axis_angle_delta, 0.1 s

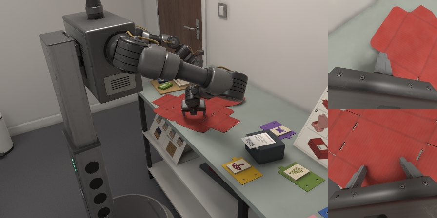R 462 -13 18, 34 50 -80, 83 -56 0, 90. L 714 223 77, 51 -42 -75, -78 -58 -20, 0. Base. Camera -273 -1158 809, 39 78 -48, 87 -48 -8

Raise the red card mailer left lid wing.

right position: -0.1 0.0 -1.3; rotation: -0.77 0.63 0.12 1.0; gripper: 9.0
left position: 1.1 0.5 -2.4; rotation: 0.49 -0.32 0.81 0.2; gripper: 0.0
